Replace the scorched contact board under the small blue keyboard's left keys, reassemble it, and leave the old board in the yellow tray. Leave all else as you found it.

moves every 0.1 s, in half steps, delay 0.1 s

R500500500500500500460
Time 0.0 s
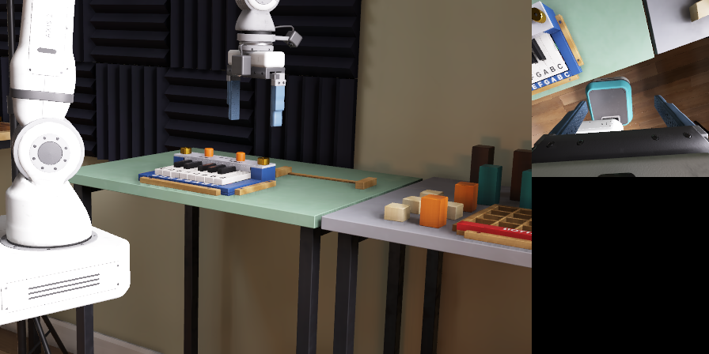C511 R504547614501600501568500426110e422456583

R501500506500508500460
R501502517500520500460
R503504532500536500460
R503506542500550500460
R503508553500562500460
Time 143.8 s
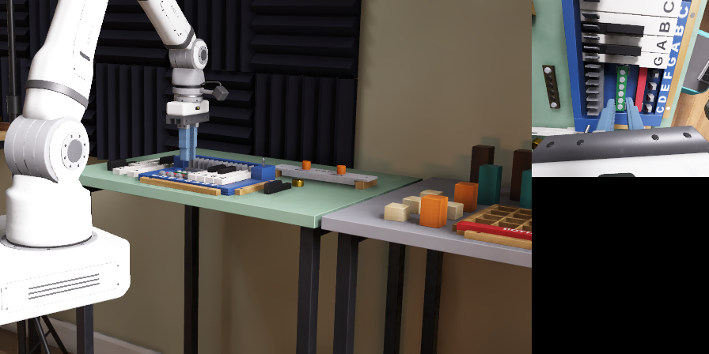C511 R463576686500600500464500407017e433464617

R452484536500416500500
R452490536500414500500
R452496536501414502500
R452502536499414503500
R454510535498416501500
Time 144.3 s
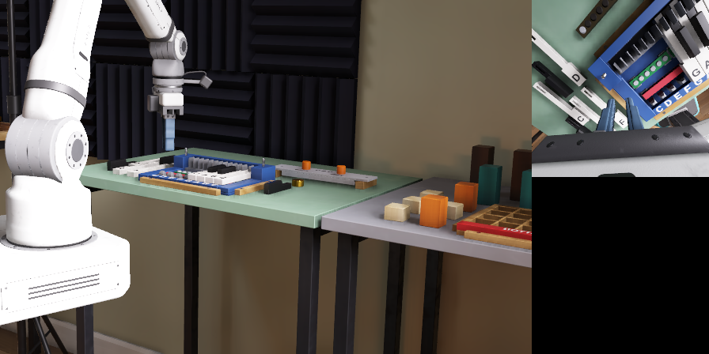C511 R450573696500600500541500409017e428464620

R455516532500422500500
R465520524501438502500
R478520516501458502500
R491512508500480500500
hold
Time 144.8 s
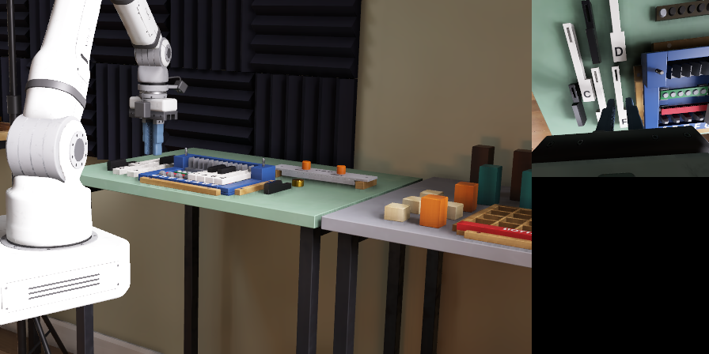C511 R441578702500600500583500445017e426467626

hold
R500500500
R500502500
R500510500
R500520500503500501500
R500530500
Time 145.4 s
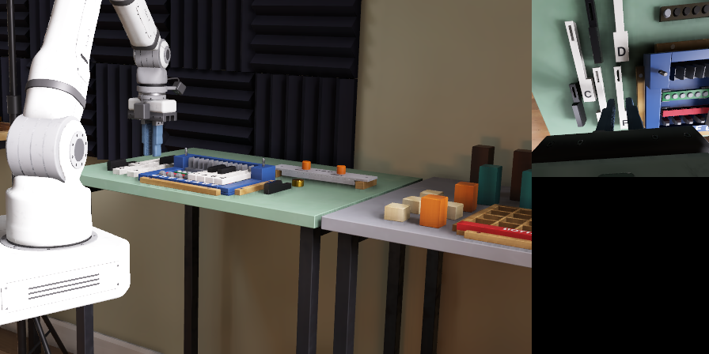C511 R441579702500600500584500445017e426468627

R500532500
R500528500
R500520500
R500512500
R500506500
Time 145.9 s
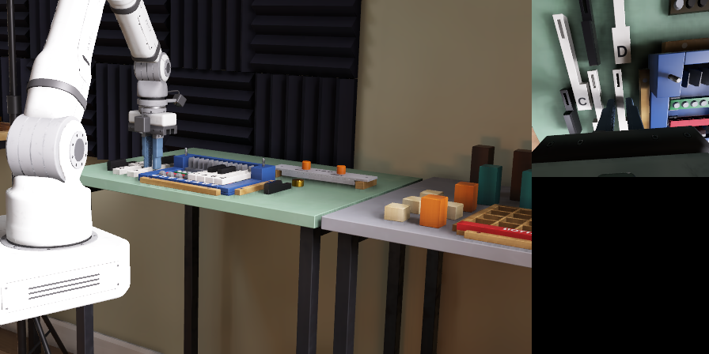C511 R441586702500600501584501445017e427470631

hold
hold
R500500500500500500491
hold
hold
hold
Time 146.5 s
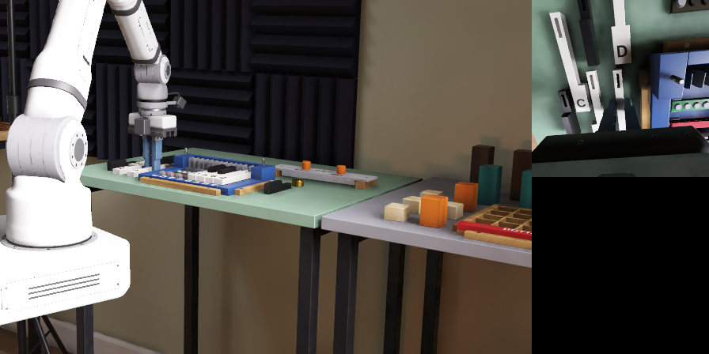C511 R441587702500600501584501445012e427470631

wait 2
R500490500
R500480500
R500466500
R502456499
R511444491
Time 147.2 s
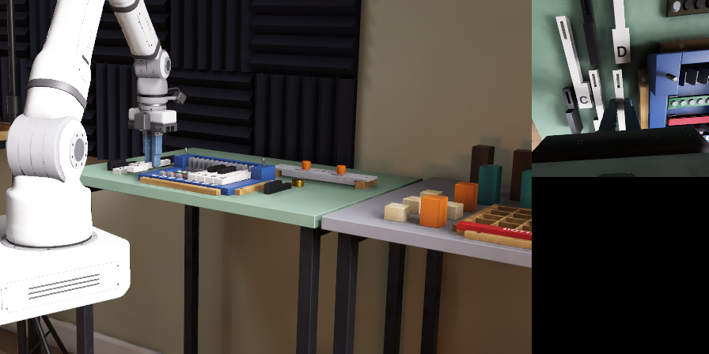C511 R441583703500600501584501445011e426469629

R527440482
R550444465
R572454454
R583468445
R587486443
